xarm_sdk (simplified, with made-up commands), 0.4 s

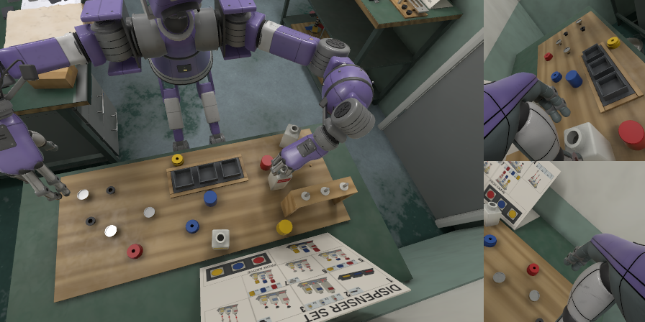R 488 -318 280, 0 0 -100, 98 18 0, 96, tips 15 -12 123, 23 106 124, 6 106 125, -10 40 66. L 553 224 166, -1 0 -100, -17 99 0, 51, tips 15 -14 124, 24 -80 125, 6 -80 125, -10 -40 66. Base. Camera 771 -14 766, -39 17 -90, 26 96 7
right.set_servo_cartesian([487.5, -317.9, 279.9, -180.0, -0.2, 100.3])
right.set_gripper_position(850)
right.move_thumb(15.1, -12.2, 123.0)
right.move_index(23.3, 105.6, 124.3)
right.move_middle(6.2, 106.3, 125.3)
right.move_ring(-9.8, 40.4, 66.2)
left.set_servo_cartesian([552.5, 224.1, 165.9, 179.9, -0.4, -170.2])
left.set_gripper_position(452)
left.move_thumb(15.1, -13.9, 124.1)
left.move_index(23.5, -79.8, 125.4)
left.move_middle(6.5, -80.0, 125.1)
left.move_ring(-9.8, -40.3, 66.1)
base.move(0.0, 0.0, 0.0)

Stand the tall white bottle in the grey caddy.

right.set_servo_cartesian([487.5, -318.0, 279.8, -180.0, -0.2, 100.3])
right.move_thumb(14.9, -12.0, 123.1)
right.move_index(23.1, 105.6, 124.2)
right.move_ring(-9.8, 39.8, 66.4)
left.set_servo_cartesian([552.6, 224.0, 151.9, 180.0, 0.2, -170.2])
left.set_gripper_position(351)
left.move_thumb(15.1, -19.8, 124.1)
left.move_index(23.6, -73.7, 125.4)
left.move_middle(6.5, -73.8, 125.1)
left.move_ring(-9.8, -40.3, 66.2)
base.move(0.2, 0.1, 0.0)
